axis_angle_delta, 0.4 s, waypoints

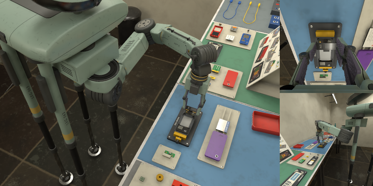R 504 211 69, 3 -12 -99, 98 21 0, 47. Base. Camera 787 -481 897, -43 54 -72, 79 62 -1

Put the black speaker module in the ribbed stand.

position: 8.6 6.9 -0.2; rotation: -0.18 0.97 -0.14 0.2; gripper: 3.9
